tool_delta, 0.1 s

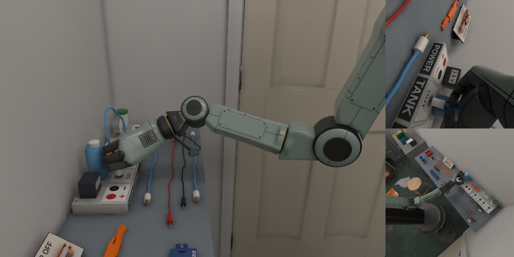R -217 395 746, -75 51 42, -48 0 -88, 0, tips 22 42 129, 25 68 131, 8 52 90, -14 48 79. Base. Camera 467, 0 37 93, 100 0 0

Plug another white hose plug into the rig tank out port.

Rt500503500i500495500m500500500r500500500 B500500500
